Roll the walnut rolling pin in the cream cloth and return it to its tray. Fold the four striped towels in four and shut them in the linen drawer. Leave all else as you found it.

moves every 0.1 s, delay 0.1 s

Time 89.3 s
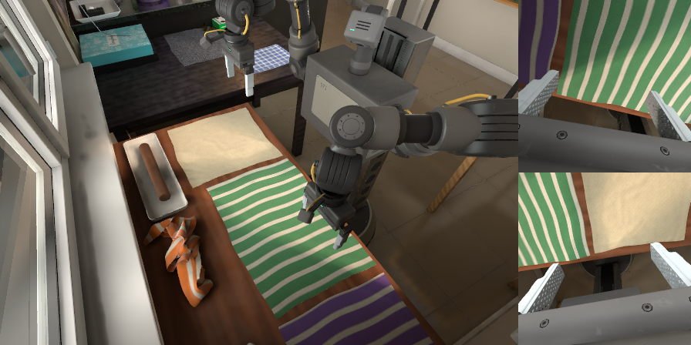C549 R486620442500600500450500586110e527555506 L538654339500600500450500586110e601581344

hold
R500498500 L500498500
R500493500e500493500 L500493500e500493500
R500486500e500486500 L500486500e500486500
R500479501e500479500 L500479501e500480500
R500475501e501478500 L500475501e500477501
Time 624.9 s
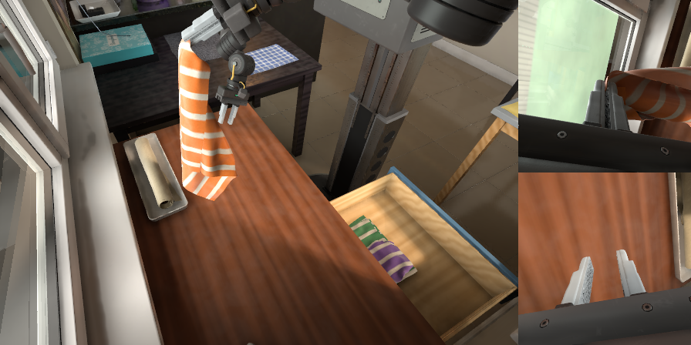C549 R467673461468587463422453458031e476600552 L466558382413547489544587523002e559523336

hold
hold
hold
L499501500
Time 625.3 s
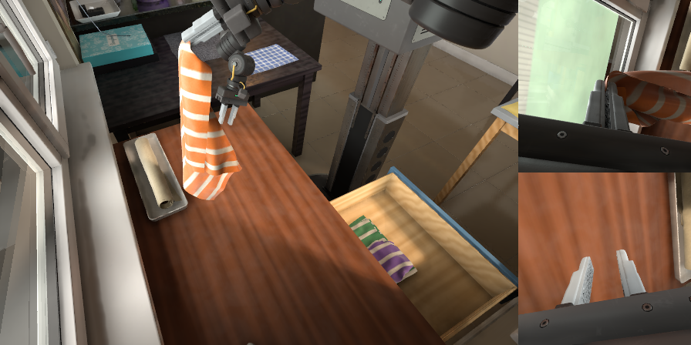C549 R468673461468587463422453458031e476600551 L467558382412547489544587523002e559523336

L500501500
L501499502
hold
L502498503
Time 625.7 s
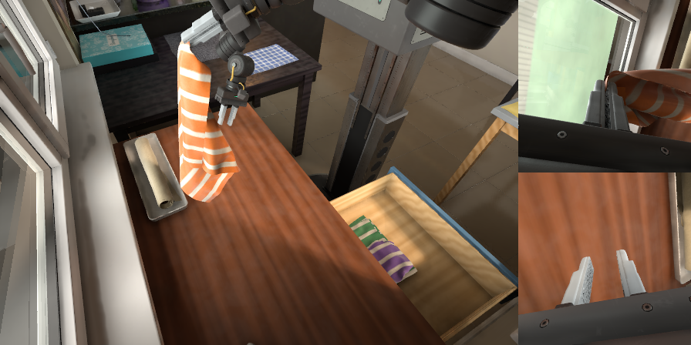C549 R468673461468587463422453458031e476600551 L466558382413547490544587523002e558523336

hold
hold
hold
L500500499
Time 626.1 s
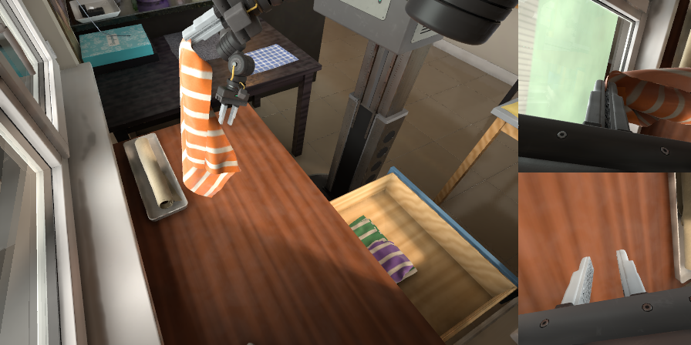C549 R468673461468587463422453458031e476600551 L467558383413547489544587523002e558522336

hold
hold
hold
hold
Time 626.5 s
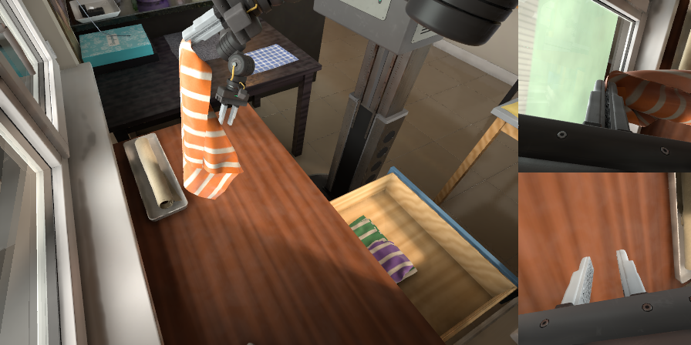C549 R468673461468587463422453458031e476600551 L467558383413547489544587523002e558522337

hold
hold
hold
hold
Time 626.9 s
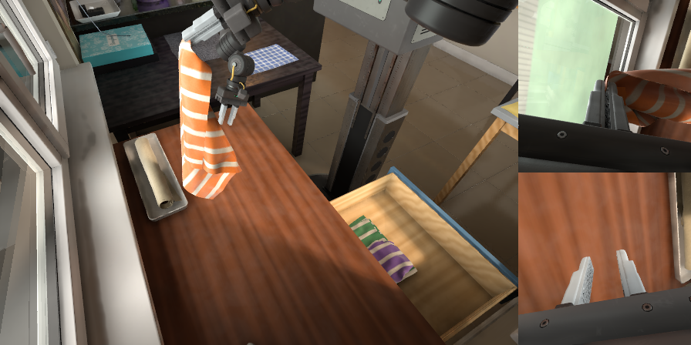C549 R468673461468587463422453458031e476600551 L467558383413547490544587523002e558522337

hold
hold
hold
hold
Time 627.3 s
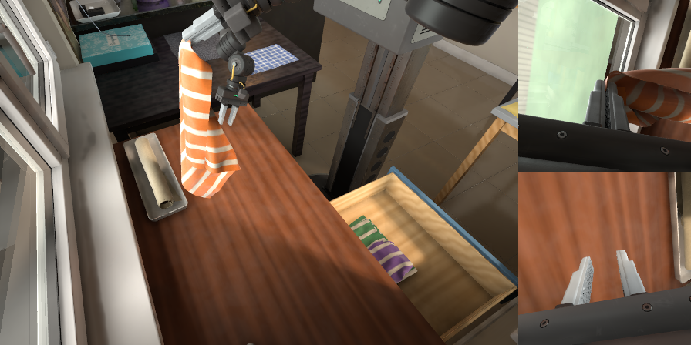C549 R468673461468587463422453458031e476600551 L467558383413547489544587523002e558522337

hold
hold
hold
hold
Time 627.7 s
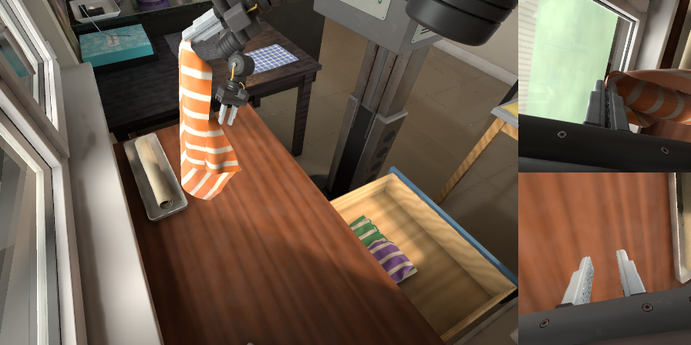C549 R468673461468587463422453458031e476600551 L467558383413547489544587523002e558522336

hold
hold
hold
hold
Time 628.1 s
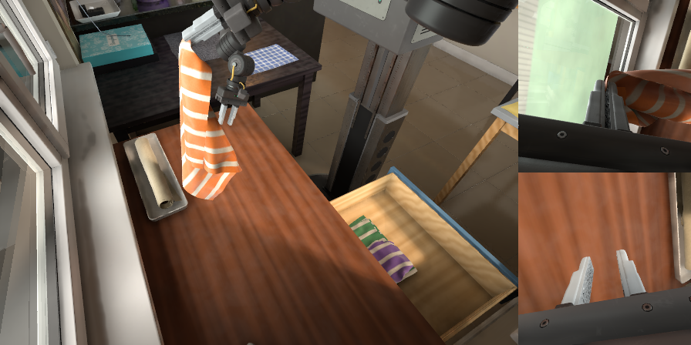C549 R468673461468587463422453458031e476600551 L467558383413547489544587523002e558522336

hold
hold
hold
hold
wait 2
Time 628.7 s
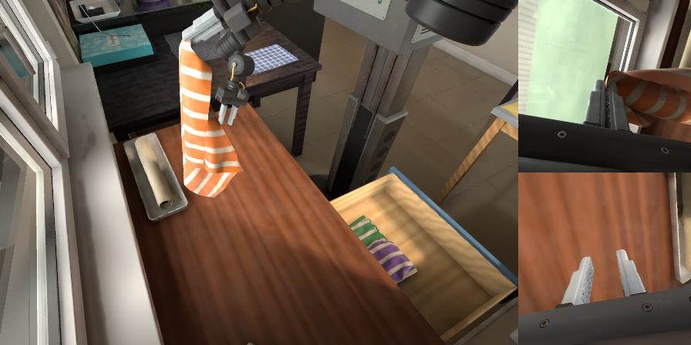C549 R468673461468587463422453458031e476600551 L467558383413547489544587523002e558522337

hold
hold
hold
hold
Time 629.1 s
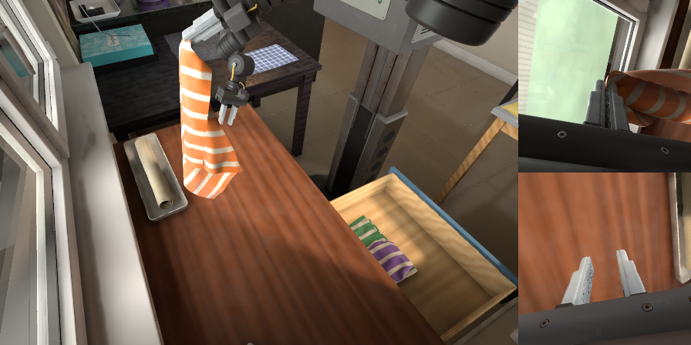C549 R468673461468587463422453458031e476600551 L467558383413547489544587523002e558522337

hold
hold
hold
hold
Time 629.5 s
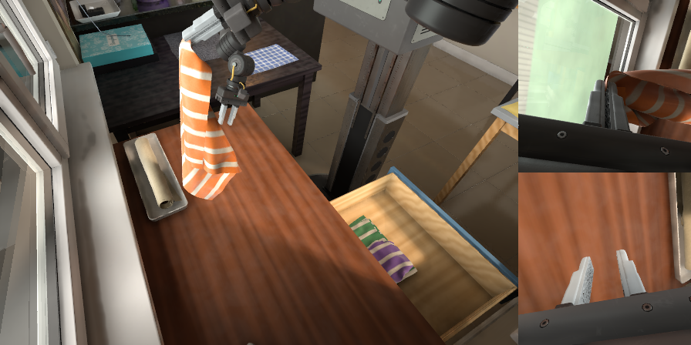C549 R468673461468587463422453458031e476600551 L467558383413547489544587523002e558522337

hold
hold
hold
hold
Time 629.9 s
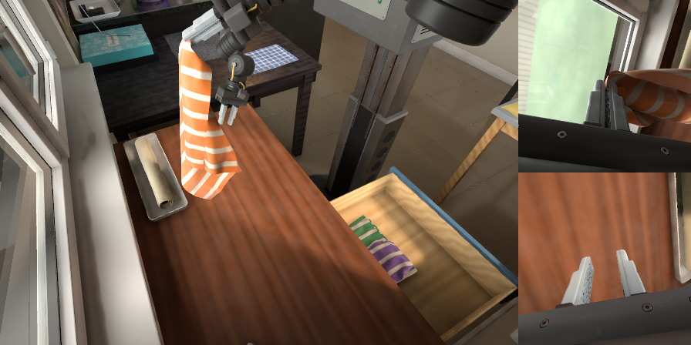C549 R468673461468587463422453458031e476600551 L467558383413547489544587523002e558522337

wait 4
L500500503503499501500
L500501507506498501500
L500502513508497501500
L500502518509497502500
L500503523510497502500
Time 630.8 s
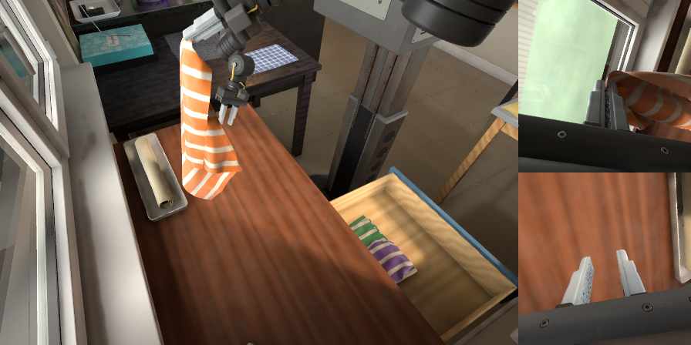C549 R468673461468587463422453458031e476600551 L467558385412547491543585530002e557523337

L500504526511496502500
L500505527512496502500e484491516
L500506527512496502500e485487517
L500507524511496502500e487492514
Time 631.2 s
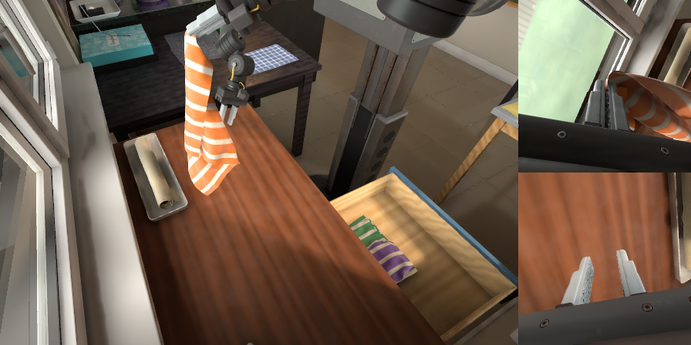C549 R468673461468587463422453458031e476600551 L467560395411546493538581545002e550522343

L501508521511497502500e487500513
L501508515509497502500e490503509
L501509510507498501500
L500513505504499501500
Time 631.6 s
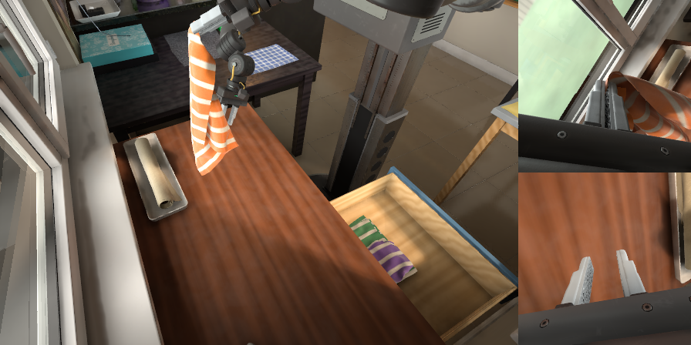C549 R468673461468587463422453458031e476600551 L467562403410544495534575557002e545520348

L500517502502499500500
L500521500
L500523499
L501523497501499500500
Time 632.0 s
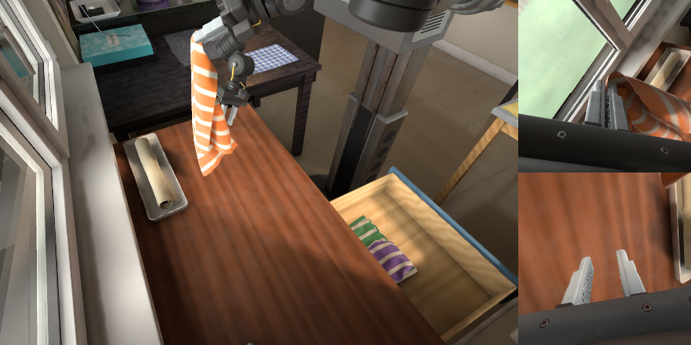C549 R468673461468587463422453458031e476599551 L467569405410544496532572561002e543525348

L502523495502498499500
L504522490502497498500
L505523486503496497500
L506522482503495496500
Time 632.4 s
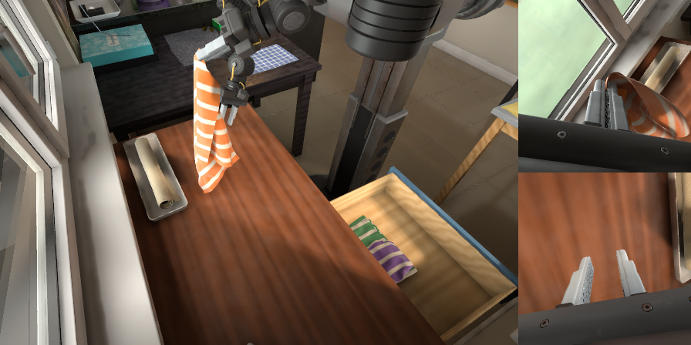C549 R468673461468587463422453458031e476599551 L467577404411545495532571563002e544534346

L506523479503495496500
L507523476503495496500
L508523473503495496500
L509522472503494496500
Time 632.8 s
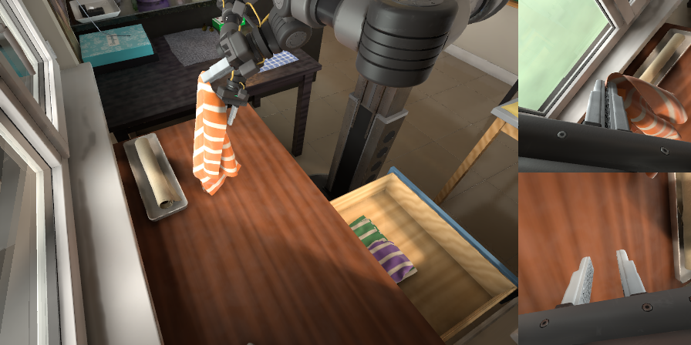C549 R468673461468587463422453458031e476599551 L470588395414550490531566568002e548540342

L510523471504494496500
L509524472504494496500
L509524472504495496500
L509523474503495496500
